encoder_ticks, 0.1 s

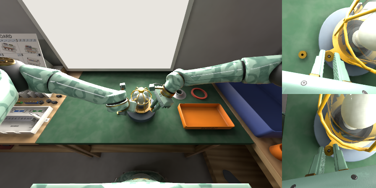R joints 106 32 -121 102 -80 52 -67, 453 -72 71, -12 41 -90, 95 30 1, 19. L joints 100 26 -114 121 -153 83 70, 455 70 71, 43 -8 -90, -22 -98 -1, 19. Torso joints 293. Base. Head 0 49. Camera 163 0 525, 66 0 -75, 0 -100 0
3259,2407,674,3203,1139,2636,1286,19,3186,2348,752,3426,305,2989,2844,19,293,0,0,2048,2047,2603

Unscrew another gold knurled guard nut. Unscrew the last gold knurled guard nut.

3285,2423,640,3266,1051,2539,1567,29,3194,2393,740,3433,350,2869,2705,34,294,0,0,2048,2047,2603
